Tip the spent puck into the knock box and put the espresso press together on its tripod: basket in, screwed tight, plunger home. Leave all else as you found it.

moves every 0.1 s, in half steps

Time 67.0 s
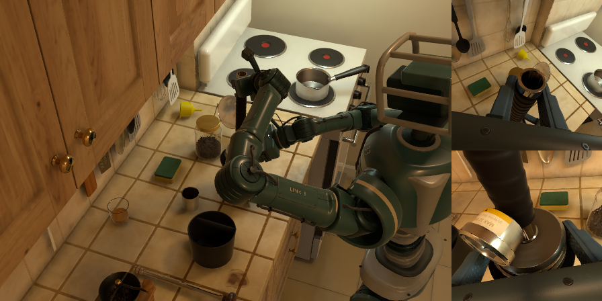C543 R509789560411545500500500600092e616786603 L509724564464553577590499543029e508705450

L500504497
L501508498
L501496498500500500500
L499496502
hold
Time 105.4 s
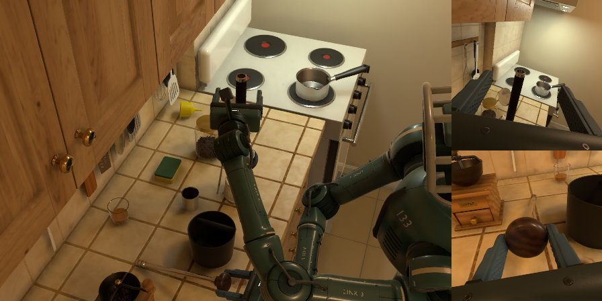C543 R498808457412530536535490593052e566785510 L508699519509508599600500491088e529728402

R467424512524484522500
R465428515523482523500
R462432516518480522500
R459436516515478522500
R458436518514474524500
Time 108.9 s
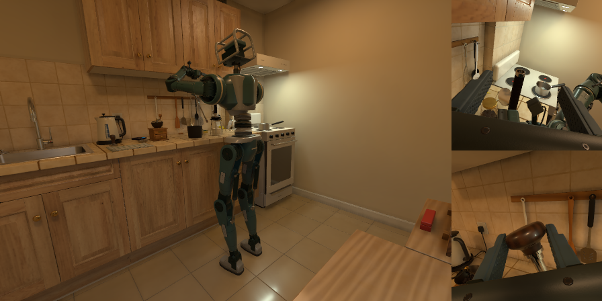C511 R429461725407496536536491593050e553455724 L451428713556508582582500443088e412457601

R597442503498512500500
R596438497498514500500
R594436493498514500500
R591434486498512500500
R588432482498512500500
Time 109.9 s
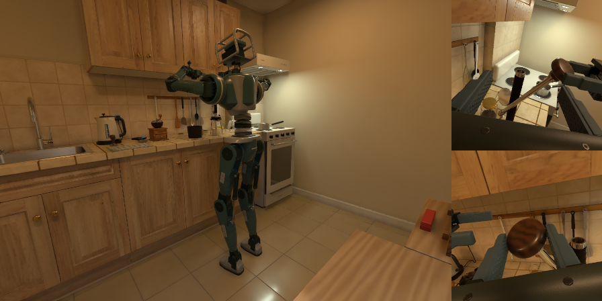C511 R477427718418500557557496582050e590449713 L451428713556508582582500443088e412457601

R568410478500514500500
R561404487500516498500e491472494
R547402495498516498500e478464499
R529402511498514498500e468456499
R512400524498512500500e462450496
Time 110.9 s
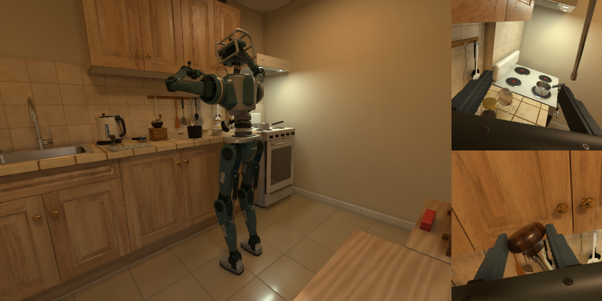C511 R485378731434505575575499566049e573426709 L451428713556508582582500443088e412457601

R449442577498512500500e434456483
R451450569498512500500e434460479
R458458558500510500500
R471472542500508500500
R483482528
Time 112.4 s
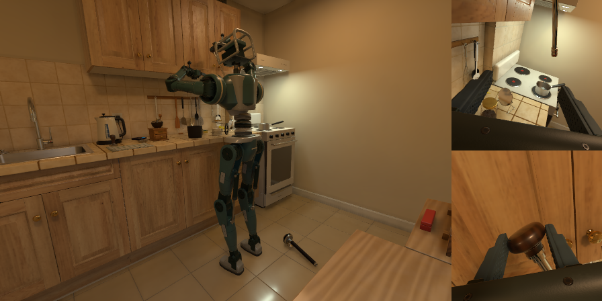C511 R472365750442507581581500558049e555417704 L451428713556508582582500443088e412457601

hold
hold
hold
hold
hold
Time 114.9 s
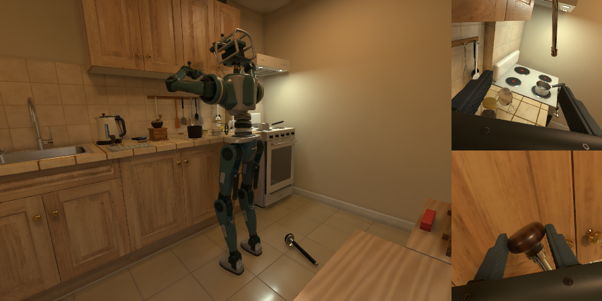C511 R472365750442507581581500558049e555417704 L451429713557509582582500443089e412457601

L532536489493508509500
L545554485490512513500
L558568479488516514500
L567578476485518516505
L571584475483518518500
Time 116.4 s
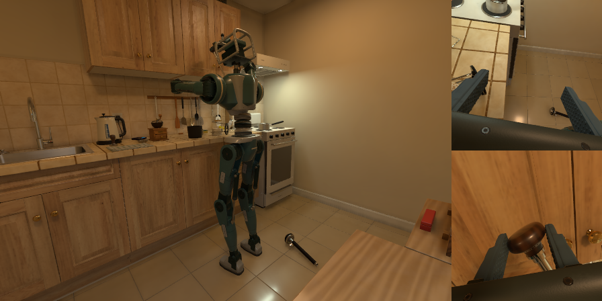C511 R472365750442507581581500558049e555417704 L495481697570556543552500415098e418460610

hold
hold
L500498500
hold
hold
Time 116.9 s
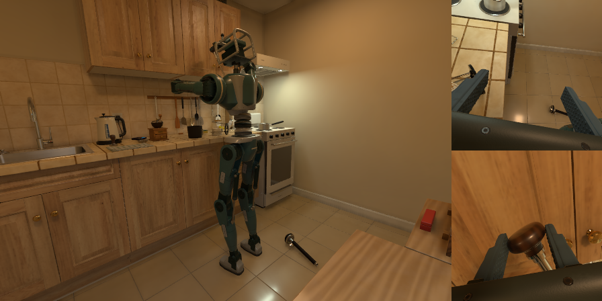C511 R472365750442507581581500558049e555417704 L496482697570557542551500414098e418460611

hold
L502498500
hold
hold
hold
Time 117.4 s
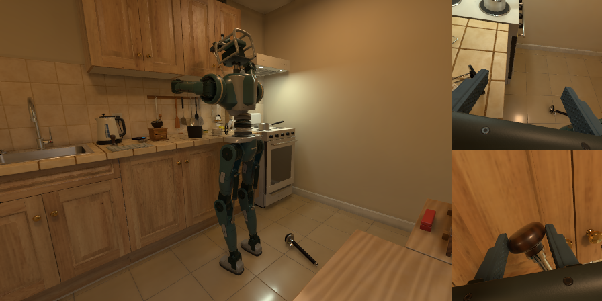C511 R472365750442507581581500558049e555417704 L496481697570557542551500414098e418460611

L499508504500496500490
L500520510500492500479
L501536520500486500500
L502550529500480500478
L502566537500472500500
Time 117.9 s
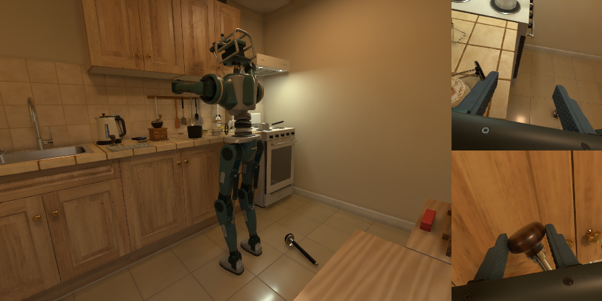C511 R472365750442507581581500558049e555417704 L496489702566558549560500420069e419460612

L503578543500468500485
L503582547498466500500
L501582547498466500493
L500568538500472502500
L500554528500478502500e554454531
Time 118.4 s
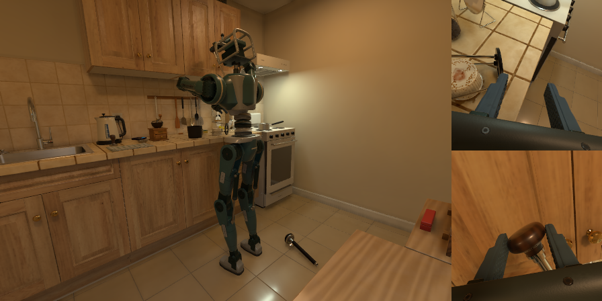C511 R472365750442507581581500558049e555417704 L497510713549558565580499440050e429453620

L498546524500480500500e532500525
L500552528500478500500e503574521
L498566538500470500500e501620522
L495572544500468500500
L498564538500472500500
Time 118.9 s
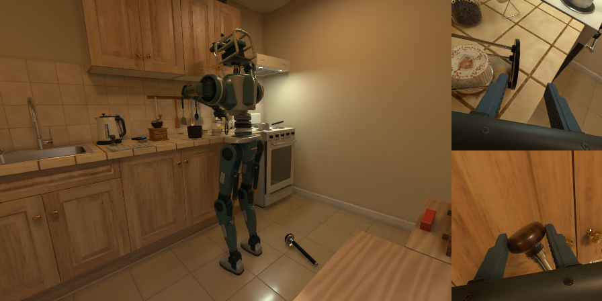C511 R472365750442507581581500558049e555417704 L496525721534559573591499458050e434470626

L500550528500478500500
L499534518500484500500
R500498498 L498518510502490500500
hold
L498502500
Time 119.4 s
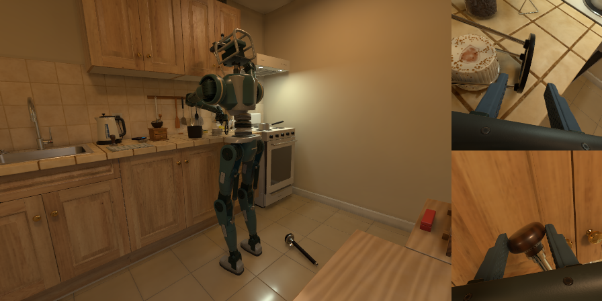C511 R472364750442507581581500558049e555417704 L496535727523559578596500472050e438482628

hold
hold
L500500500
L500500500500500500491
L501504504
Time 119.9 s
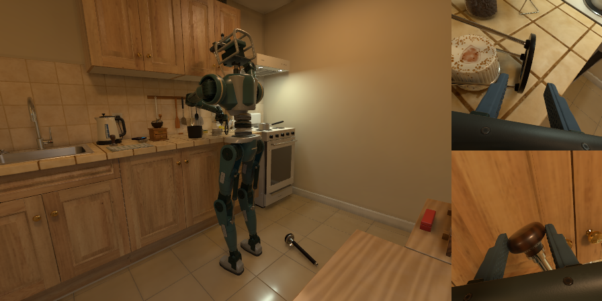C511 R472364750442507581581500558049e555417704 L496535727523558578596500472044e438482628

L504508511500500502486
L507516519
L510524528498500500500
L511528532
L511528532
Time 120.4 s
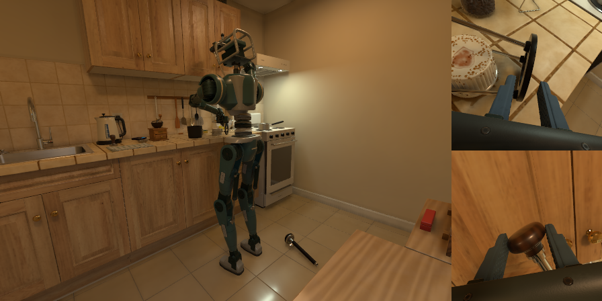C511 R472364750442507581581500558049e555417704 L498540733522559577596500472030e445484631

L508524528
L506518523e530528505
L506510515e520538499
L503506509e511538494
L499504504e505524495
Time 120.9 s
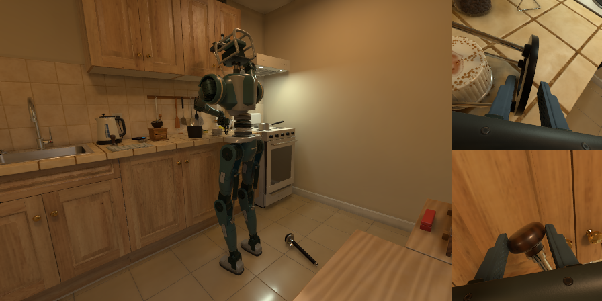C511 R472364750442507581581500558049e555417704 L500544738523559577596500472030e452491633

hold
hold
L500500500500500500470
hold
hold
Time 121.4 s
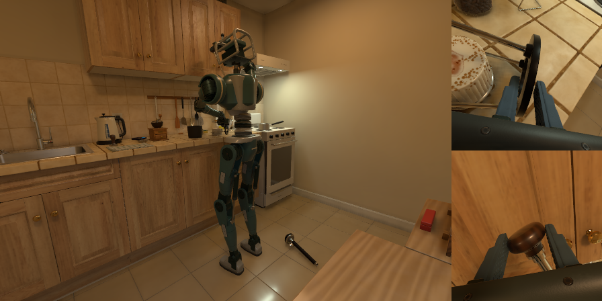C511 R472364750442507581581500558049e555417704 L500545739522559577596500472016e453492632

L500498500
hold
hold
hold
hold
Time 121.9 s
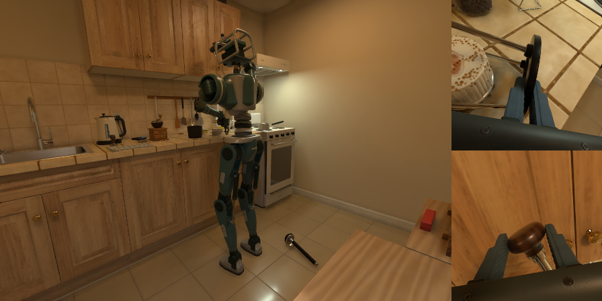C511 R472364750442507581581500558049e555417704 L500545739522559577596500472008e453492632

hold
hold
hold
hold
hold
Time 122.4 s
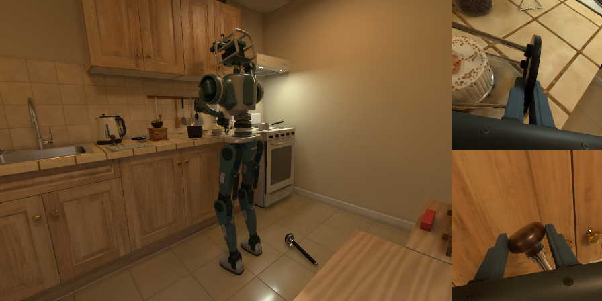C511 R472364750442507581581500558049e555417704 L500545739522560577596500472008e453492632

hold
hold
hold
hold
hold
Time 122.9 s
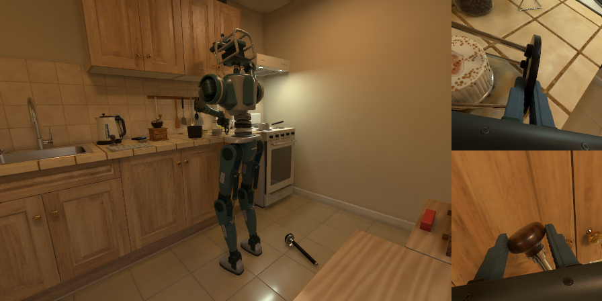C511 R472364750442507581581500558049e555417704 L500545739522560577596500472008e453492632

hold
hold
hold
L501498496
L499494494
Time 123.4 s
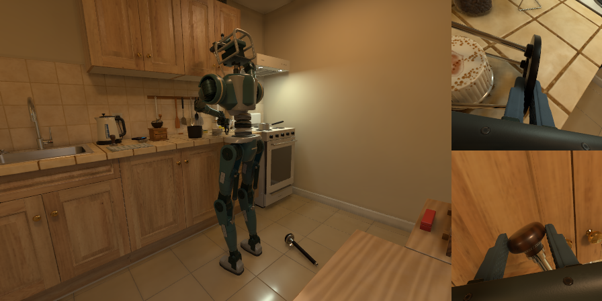C511 R472365750442507581581500558049e555417704 L500545738523559577596500472008e452492632

L497486491
L495478491
L495468491
L497456493
L501448496
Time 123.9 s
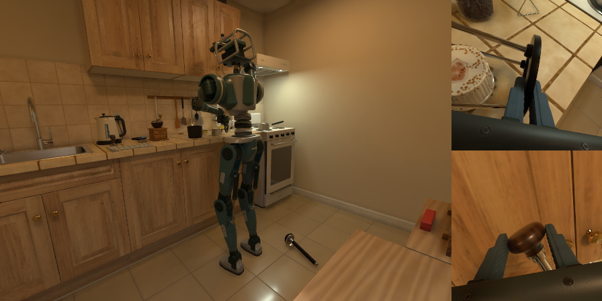C511 R472365750442507581581500559049e555417704 L499538736523560577596500472008e448489631

L500446498
L500442498501498494500
L500440498502498488500
L500436498501496480500
L498438498500492472500e479484493
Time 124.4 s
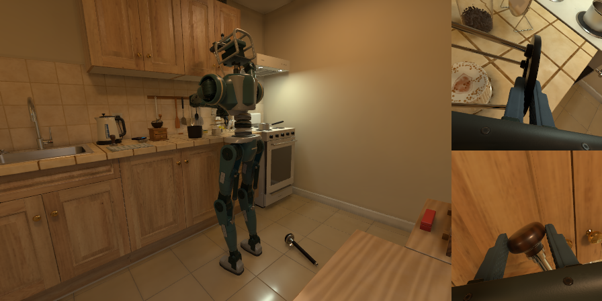C511 R472364750442507581581500559049e555417704 L499522736526558578596491474008e444483631

L492444501501492468500
L485454504501492468500
L481464505499492467500
L478468509499492467500
L476468508501492468500
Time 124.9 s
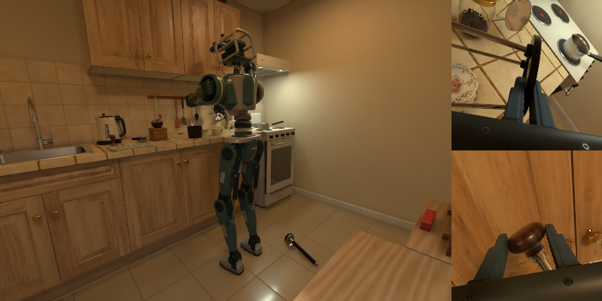C511 R472365750442507581581500559049e555417704 L495510737536549580591462482008e438483628

L477468506501492468500
L477470506499492467500
L474470508499492467500
L474472508501492466500
L477474506501492466500
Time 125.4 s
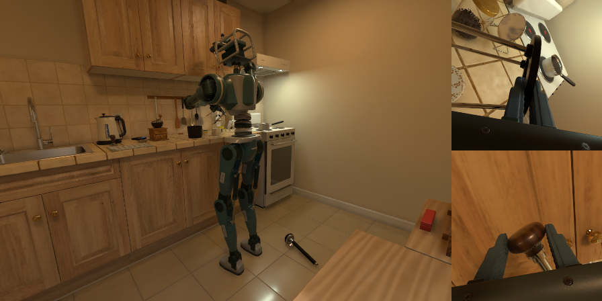C511 R472365750442507581581500558049e555417704 L489503739543538582578438488008e435488625

L477482504499492467500
L477488504499492467500
L479494503501492468500
L479496503501490468500
L480496501499492467500
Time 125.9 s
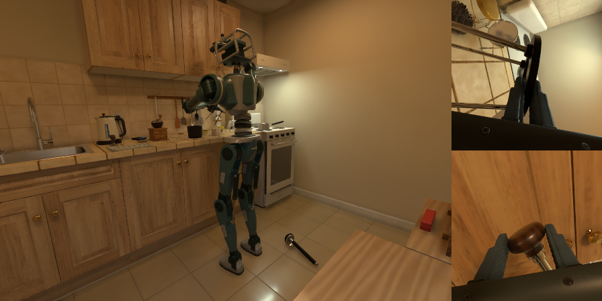C511 R472365750442507581581500559049e555417704 L483500740546523586553415495008e435495622

L480496501499492465500
L479496503501492468500
L479496503501492468500
L480496501499492467500
L478498501499492467500
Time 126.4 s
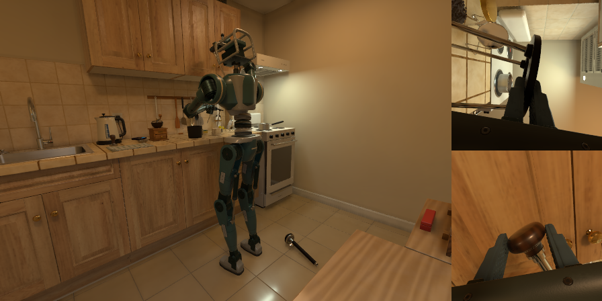C511 R472365750442507581581500559049e555417704 L477499741544509589524403498008e436503619

L478496501501492468500
L482496501501492470500
L488496502499494478500
L492498501500496488500
L494498499501498494500
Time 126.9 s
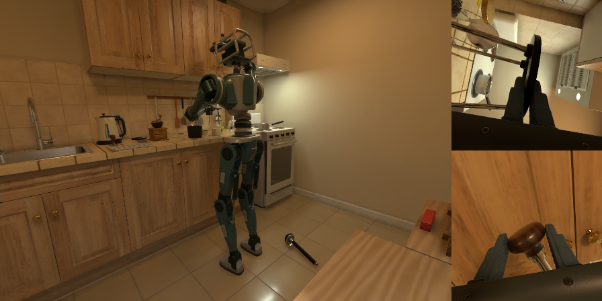C511 R472364750442507581581500558049e555417704 L472498742539500592501400500008e438508618

hold
hold
hold
hold
hold
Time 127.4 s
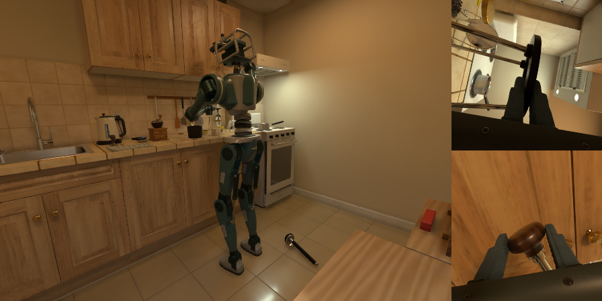C511 R472365750442507581581500558049e555417704 L472499742539500592500400500008e438508617

hold
hold
hold
L500506498
L500516498
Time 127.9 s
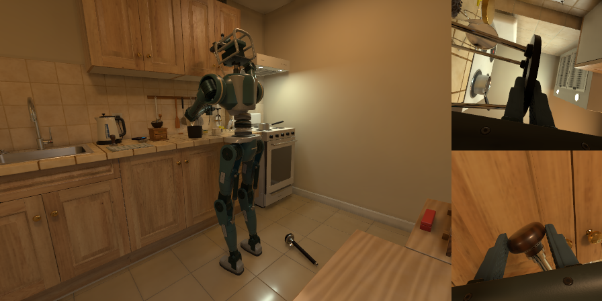C511 R472364750442507581581500558049e555417704 L472499741539500592500400500008e439509617

L500530500
L500542500
L502550500
L500552500500500498500
L500550500
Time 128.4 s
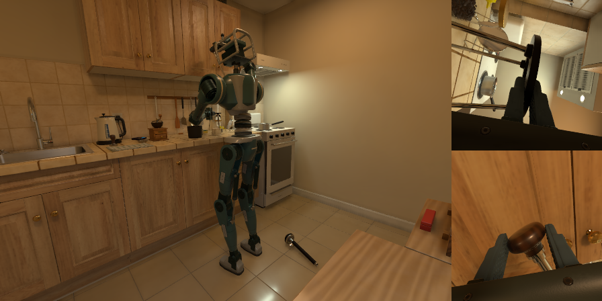C511 R472364750442507581581500558049e555417704 L472511742540500592500400500008e447516616

L500546500
L500536500
L500522500
L500508500
hold
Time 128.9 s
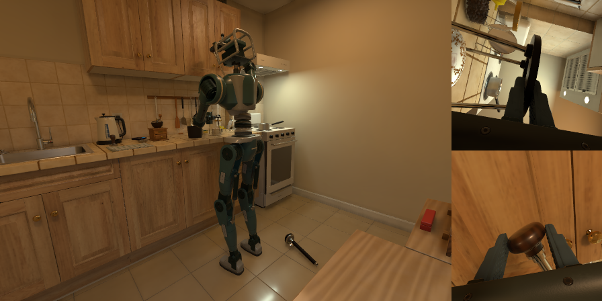C511 R472364750442507581581500558049e555417704 L472519742540500592500400500008e452520616

L500500498
hold
hold
hold
hold
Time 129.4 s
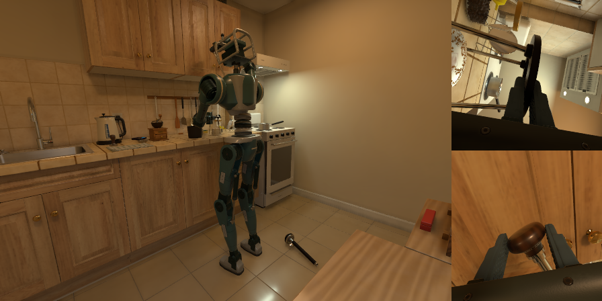C511 R472364750442507581581500558049e555417704 L472519742539500592500400500008e452520616

L500502500
L500504500
L500506500
L500506498
L500506498
